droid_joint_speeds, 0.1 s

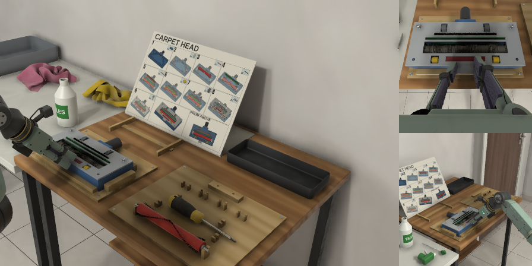R joints -119 74 73 139 100 75 -17, 570 256 55, 64 0 -77, 0 -100 0, 35. Torso joints 602. Base. Camera 20 -667 706, 68 55 -48, 65 -76 4

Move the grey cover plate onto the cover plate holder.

[0.03, 0.05, -0.09, -0.01, -0.08, 0.03, -0.02, 1.00, 0.000, 0.000, 0.000, 0.00]
